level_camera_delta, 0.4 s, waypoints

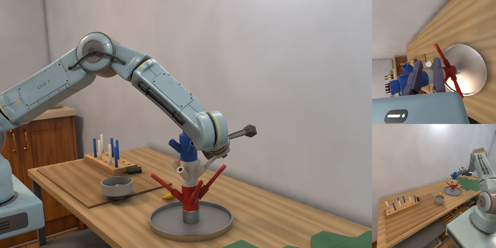R 93 293 1055, 24 51 83, 47 68 -56, 23. Base. Camera 521, 0 20 98, 100 3 0

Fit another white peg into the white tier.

R487482469499499499500 B500500500
